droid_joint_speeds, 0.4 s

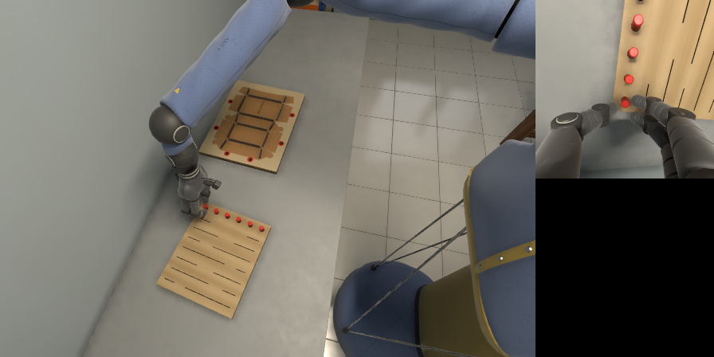R joints 86 25 -111 84 -63 0 65, 826 -94 40, 1 7 -100, 9 99 7, 20, tips 0 -22 176, 15 20 178, -15 20 178. Torso joints 818. Base. Camera 495 257 904, 14 -48 -86, -97 -22 -4

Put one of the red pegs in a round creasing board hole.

[-0.01, 0.00, 0.00, 0.00, 0.00, 0.00, 0.00, 0.88, 0.000, 0.005, 0.000, 0.000, -0.004, 0.000, 0.000, -0.005, 0.000, 0.000, 0.000, 0.000, 0.000]
